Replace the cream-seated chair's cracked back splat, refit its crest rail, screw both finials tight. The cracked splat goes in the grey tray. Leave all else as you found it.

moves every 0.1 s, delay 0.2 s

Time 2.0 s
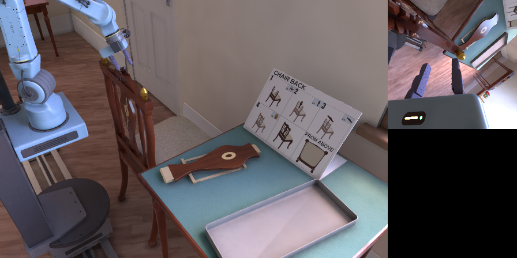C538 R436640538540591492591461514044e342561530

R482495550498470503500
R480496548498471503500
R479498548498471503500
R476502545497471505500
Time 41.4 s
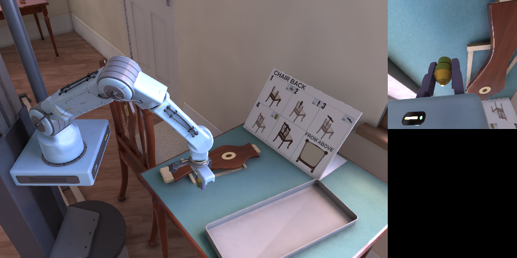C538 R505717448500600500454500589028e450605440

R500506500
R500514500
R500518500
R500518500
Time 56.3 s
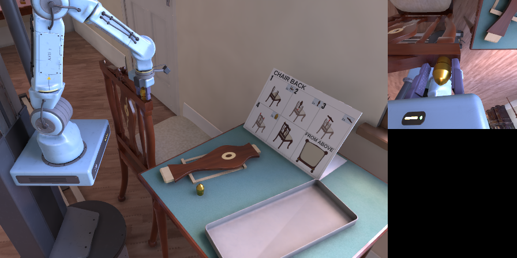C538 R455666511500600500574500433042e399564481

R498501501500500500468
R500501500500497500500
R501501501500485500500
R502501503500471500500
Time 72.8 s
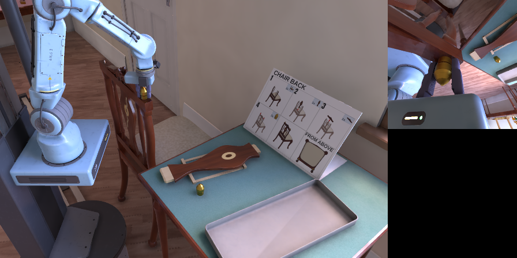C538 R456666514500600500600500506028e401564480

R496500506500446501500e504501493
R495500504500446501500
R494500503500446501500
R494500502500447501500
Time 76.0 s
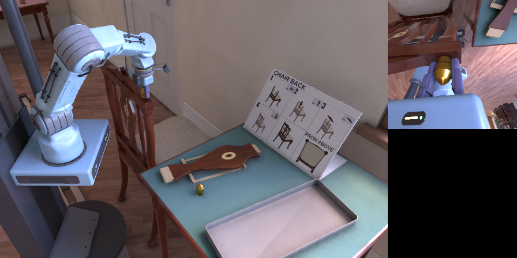C538 R455664511499600500567500426028e427584441

R517491491500531498500
R525495482502536494500
R531498474503539490500e481492494
R530503470503538490500e483494493
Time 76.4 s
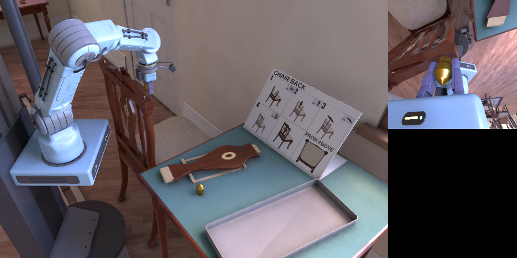C538 R459660510499600500540500408028e423581442

R527508468503536491500e486495495
R522514466503534494500
R518520465504533496500
R515523464504533497500
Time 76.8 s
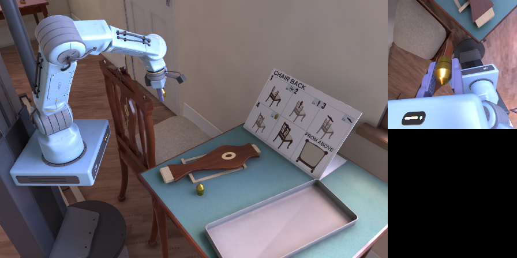C538 R473661495514599501478504403028e416578439

R513524464505533498500
R512524463506533497500
R512523462507534496500e501507487
R512523462507536496500e502507488
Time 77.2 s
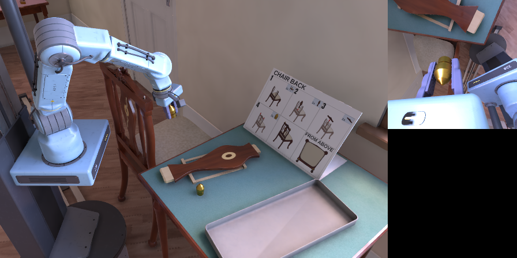C538 R480672479518598500433512427028e416580436

R513524462508538496500e504508490
R510526467508539498500e508510490
R507529470509540502500
R503532475509540506500
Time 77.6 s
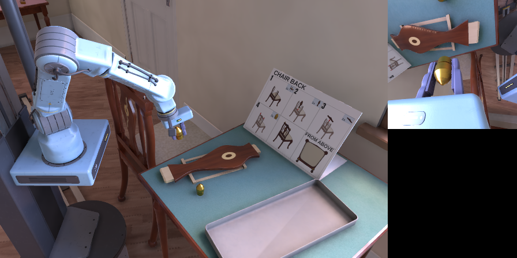C538 R486682463523597500406522475028e418584430

R499536478508540509500
R497538480506539510500
R496538482505537510500
R496537483502533509500e521523492
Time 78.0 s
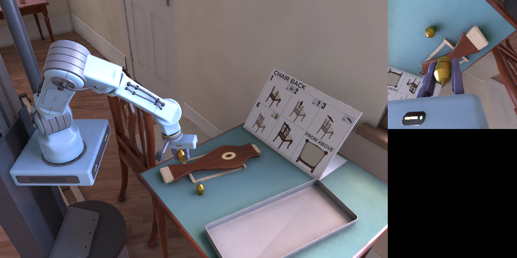C538 R487697452513599502408511536028e427592426

R496535484500528507500
R496528487499520505500
R496518491498513502500
R498509496498507501500
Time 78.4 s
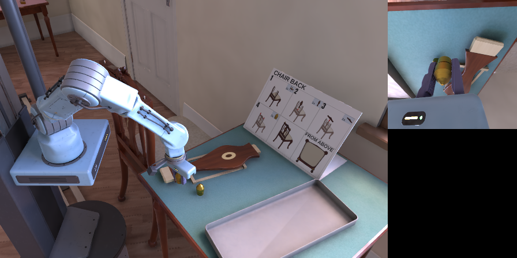C538 R485712445502600502431500572028e433600423

hold
R500500500
hold
hold
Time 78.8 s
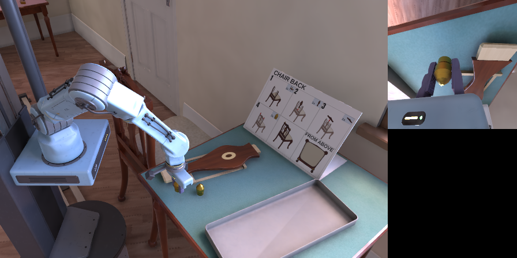C538 R484717442500600500441500580028e437602424

R500506500
R499513500
R499518500
R499518500
R500514500500500499500
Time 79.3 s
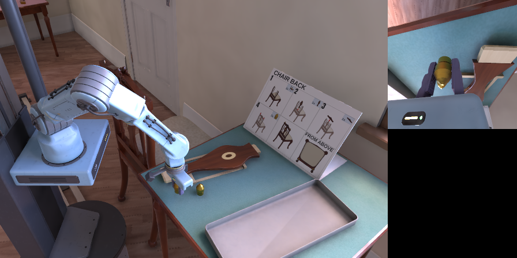C538 R484720442500600500441500580028e438604424

R500509500
R500507499
R500506500
R500503500
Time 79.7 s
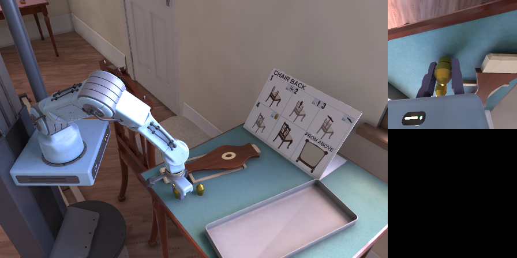C538 R484726442500600500441500580028e442608424

R500501500
R500501500
hold
R500501500500500500538
hold
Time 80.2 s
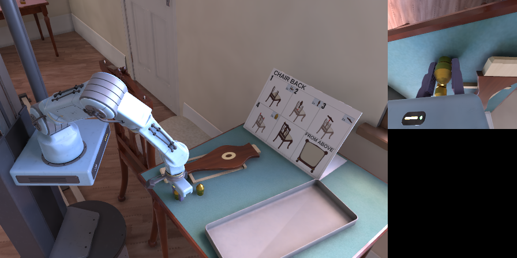C538 R484727442500600500441500580028e442609424

R499500500
R498499502
R497497504
R497490504
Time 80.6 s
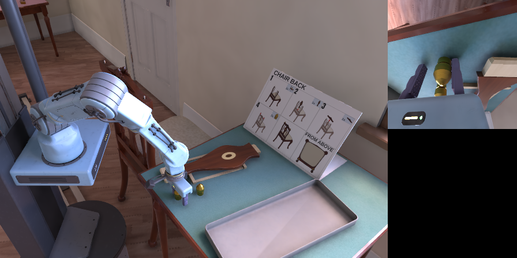C538 R484727443501600500441500580066e442608424

R499481501
R501470500500502502500e484484499
R502463502499504502500e482480502
R503457507498507498500
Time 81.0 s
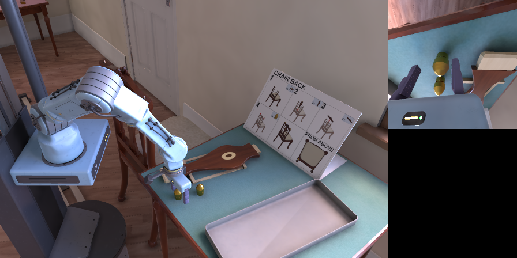C538 R483719444499600500441500581066e438603425

R504454512497510493500
R505453515497512489500
R506453516498514488500
R506454517499514487500
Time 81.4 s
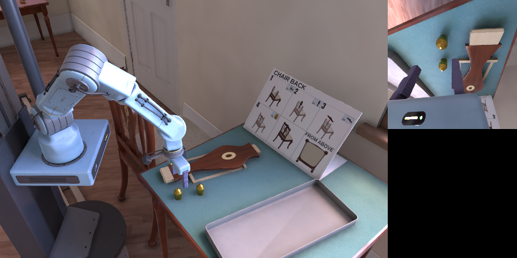C538 R484702447506600496451506587066e431593430

R505457517499514486500
R503461521501515486500e473474531
R501468525503515489500
R497475531506514493500
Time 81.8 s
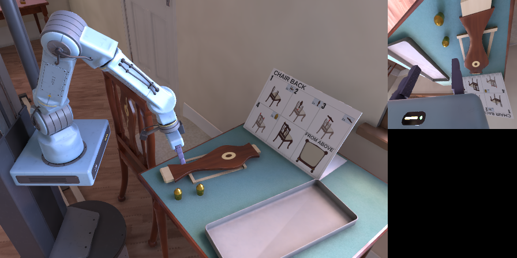C538 R487680457527596491477515596066e416574448

R494479539508514495500
R492481543509515497500
R491482544509514498500
R491481544509514498500
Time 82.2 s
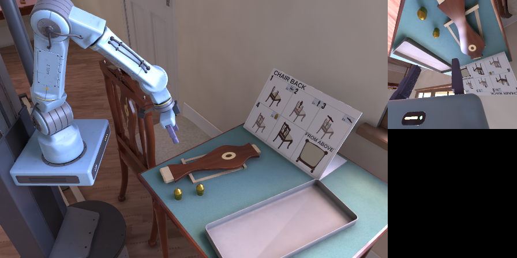C538 R484670473534594495500506600066e408568459

R490478545509514498500
R490475545509513499500
R490471545509513499500
R489469543509513500500
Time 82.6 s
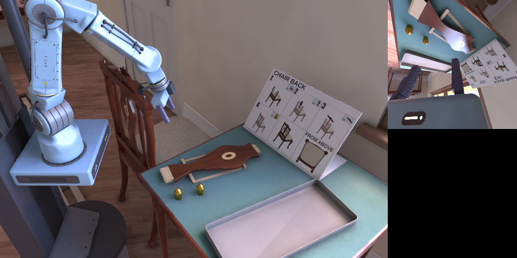C538 R480660493536593500521492597066e400564470

R487470542509512502500
R485475539509511507500
R481480536510510511500
R477487533510510515500
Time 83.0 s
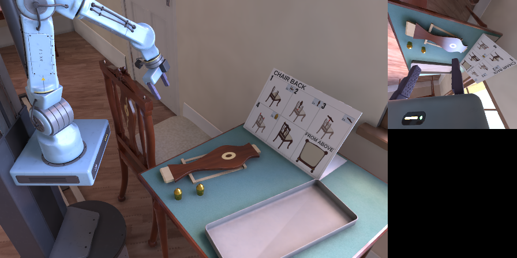C538 R474649509535594505538481591066e392562476

R474492530510510517500
R473497529511510519500e509502495
R471500528511510519500e512502493
R471504527510509519500
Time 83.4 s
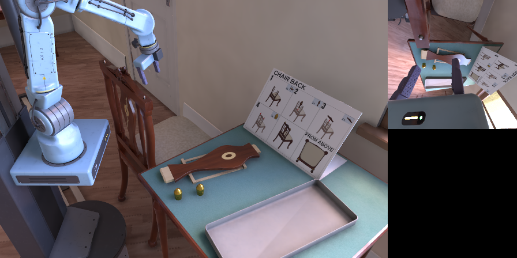C538 R462643525511598518559479578066e391562478

R470507529510509519500
R471511528510509519500
R470513527510508519500
R471515526509506518500
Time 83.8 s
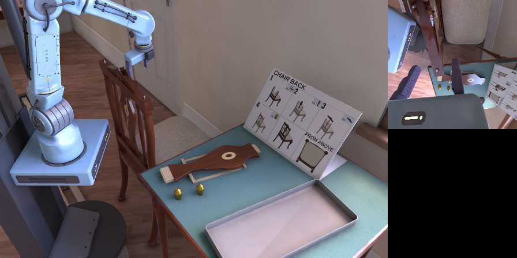C538 R449646538487594532574487566066e397563475

R473516524508504516500
R480514518507503512500
R486511512505502508500
R493506506
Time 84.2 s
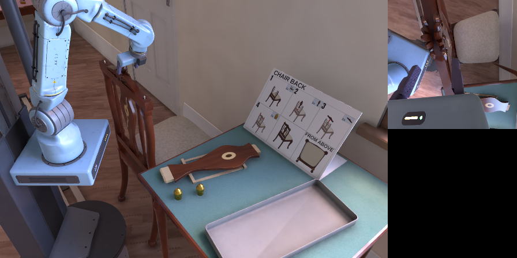C538 R438652548471585543580497560066e405565474

R498502502
hold
R500500499500500501500
hold
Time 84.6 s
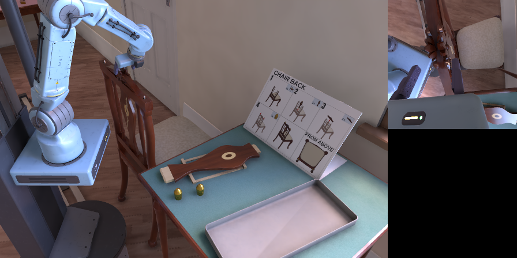C538 R435654550467582546581499559066e409567473

hold
R498506504
R496513509501499500500
R494517511
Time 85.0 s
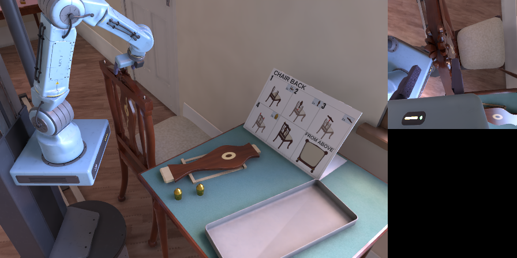C538 R435655550466582546581500558066e411567473

R492517510
R491517509500500499500e514507503
R492517508e514507503
R493514507
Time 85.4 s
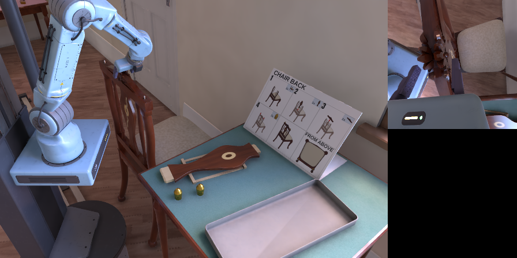C538 R432661555466582547581500559066e416570475

R494511506
R497506503
R499502501
hold
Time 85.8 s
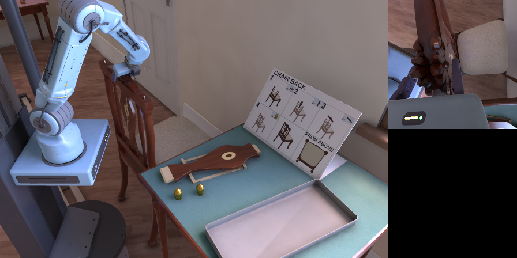C538 R430667558466582547581499559066e421572477

hold
R498501499500500500460
R497502499500500500460
R498502500500500500460
R499501500500500500460
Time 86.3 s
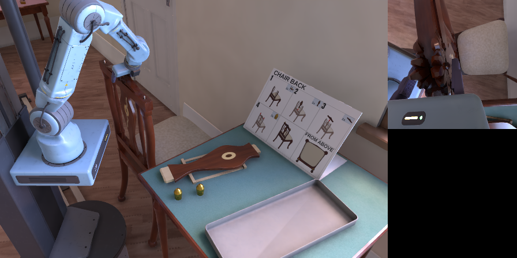C538 R429668557467582547581499559057e421572477

R500500500501500500460
R501500500501500500490
R501500501500500500490
R501500501500500499490
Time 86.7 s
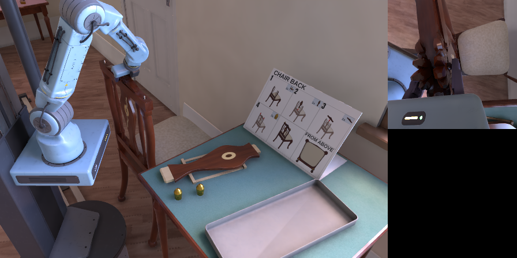C538 R428668557466581547581499559047e422572477

hold
hold
R501495500
R500489500
R500481500
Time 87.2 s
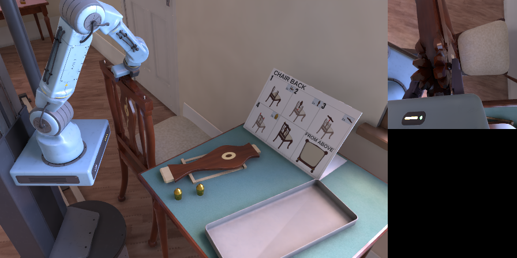C538 R428668557466582547581499559047e422572477

R501476500
R501472500
R501472500
R500476500
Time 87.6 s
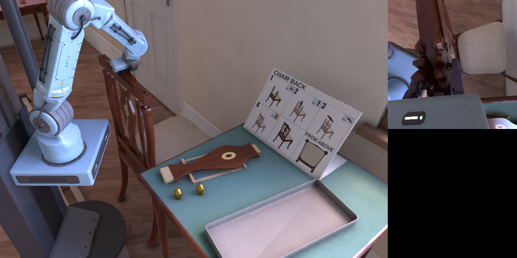C538 R428660557467582547581499559047e415569476

R500482500
R500490501
hold
hold
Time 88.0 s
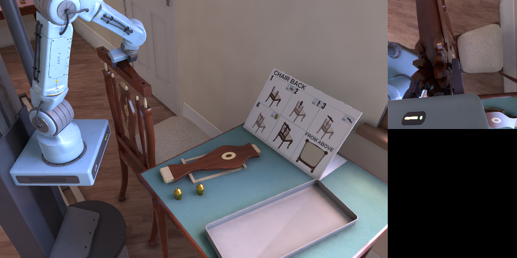C538 R428650557467582547581498559047e405566476

R500499499500500501500
hold
R501498499
R504494498499502501500
R509490495497504502500
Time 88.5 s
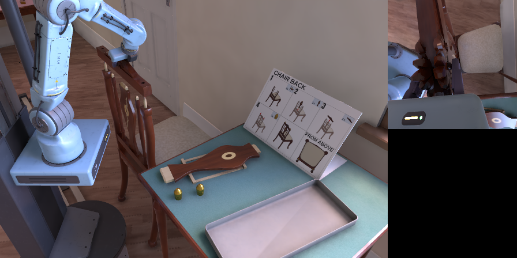C538 R428650557467582547580499559047e405566476

R519492484496506502500
R530497473496508503500
R535500468497510504500e509503486
R536500467496512504500e510504485
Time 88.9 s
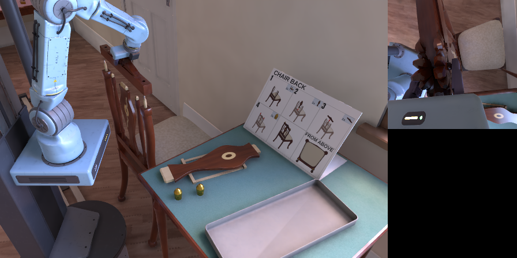C538 R433648554468583546584502555047e404565476

R536499465496512504500
R536498464497512504500
R535498464498513504500
R535498463499514504500
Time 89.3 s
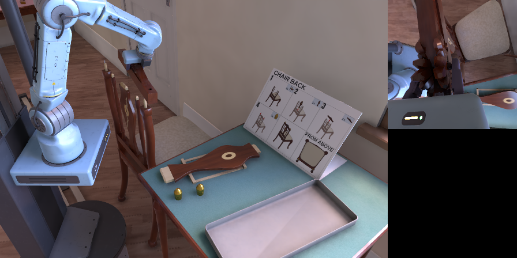C538 R450648537471584547592511538047e408567468

R536500464499514502500
R537502464499515501500
R537504465499515500500
R538505464500516499500
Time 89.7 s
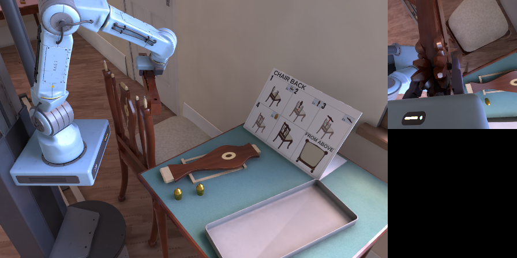C538 R464648523477583550597515520047e411569464

R538505465500516499500e511509483
R538505465500516499500e512509483
R538506464500516498500e512509485
R538506465500516498500e512509487
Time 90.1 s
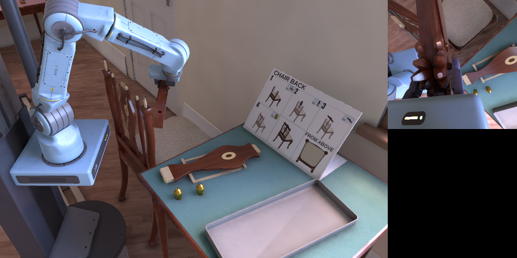C538 R483650505492584554599514493047e417573456

R538506465499516498500e513511488
R538506466499516498500
R538506467500516498500
R538507468500515497500
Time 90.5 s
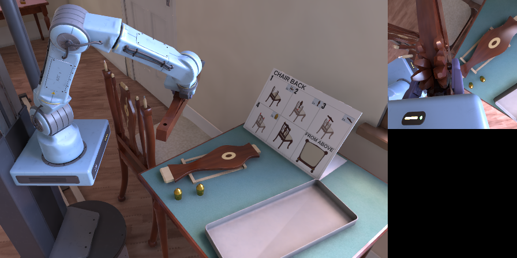C538 R498653492506584554595511472047e422576452

R538507468500515497500
R538506468501515497500
R538507468501515497500
R538509467500516497500
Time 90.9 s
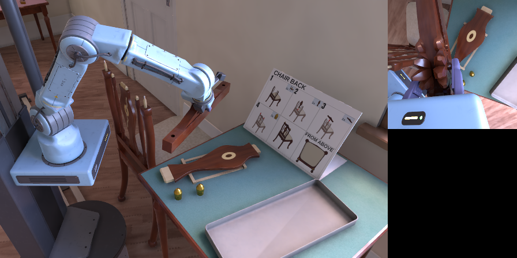C538 R515657477522584550586508450047e429582447

R537512468499516498500
R535515468499516498500e519520492
R533518467499516498500
R531519466498517498500
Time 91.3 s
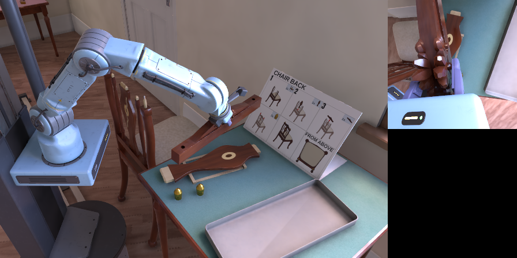C538 R533663460537583541570504428047e439592444

R530518469498516498500
R527517470498514498500
R521513476499510498500
R514508485499507498500
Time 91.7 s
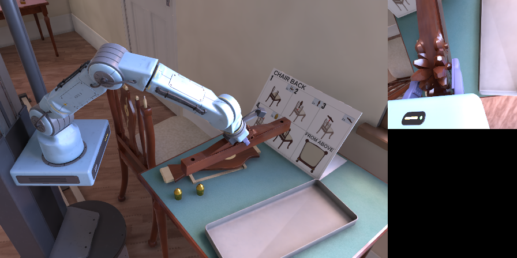C538 R545671447547583530552501415047e446599443

R507502493
hold
R500498501501500500500
hold
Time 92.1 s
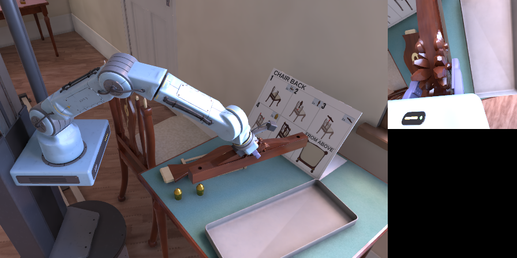C538 R552675439552582523542498409047e450604443

hold
R500502500e499502498
R499508500e499509498
R499516500e499516499
R500521500e500520500
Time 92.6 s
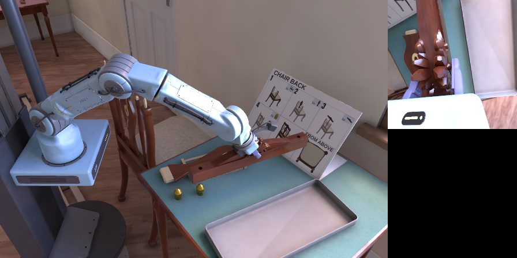C538 R552677439552582523542499409047e450606442

R500521500e500520499
R500518500e499518499
R499515500e499517500
R499516500e499518500
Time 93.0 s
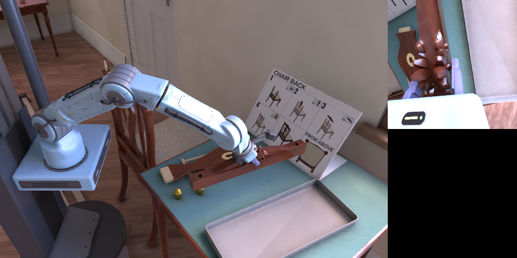C538 R552686439552582523542499409047e451615442

R499519500e499519500
R500520500e499520500
R500518501e499519500
R499517501e499518500
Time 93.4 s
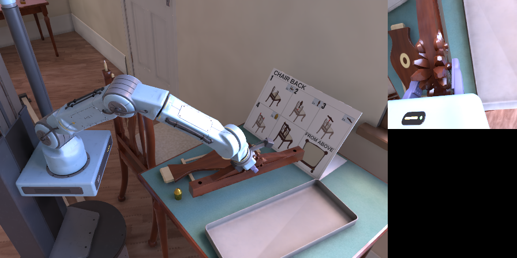C538 R552693439552582523542499409047e451622442

R499516500e498518500
R500517499e499519500
R500515500e498518500
R500510500e498514500
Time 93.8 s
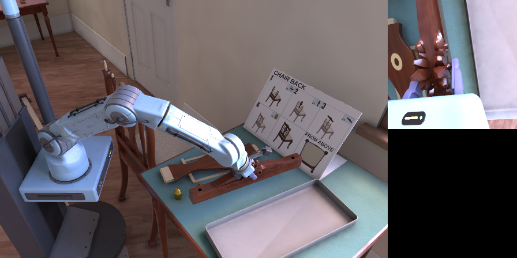C538 R552703439552582523542499409047e451632442

R499502500e498507500
Re499501500
hold
hold
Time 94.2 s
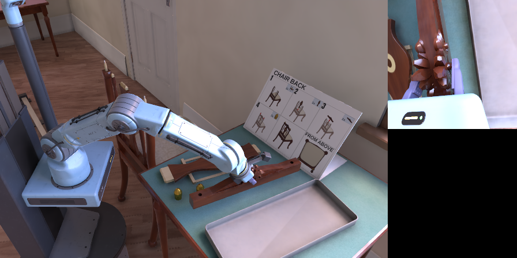C538 R552707439552582523542499409047e450636442

hold
R500506500501500500500
R500514500
R499519500501500500500
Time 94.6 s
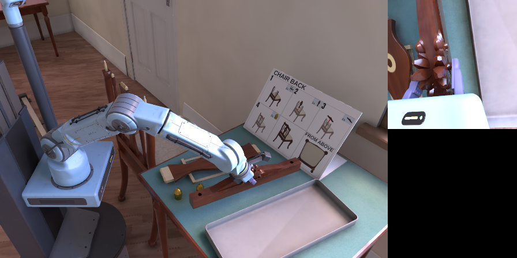C538 R552707439552582523542499409047e450636442

R499519501
R499515501
R500509501
R500505500501500500500
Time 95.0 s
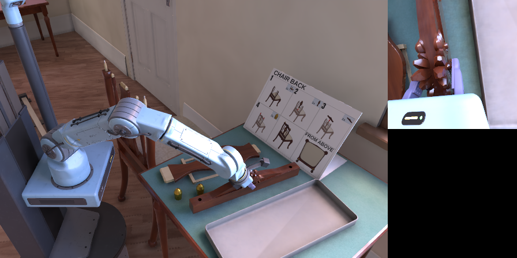C538 R552716440552582524542500409047e452640440

R499506500
hold
R499503500
hold
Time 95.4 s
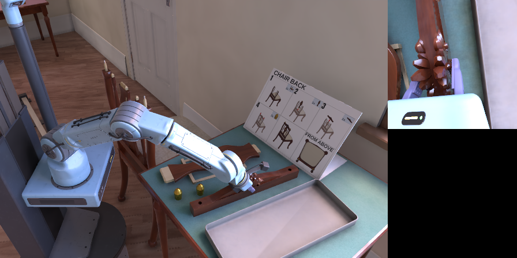C538 R552718440553582524542500409047e453641440

hold
R500502500500500501525
R500501500
R502501497
R502499493
R496492492
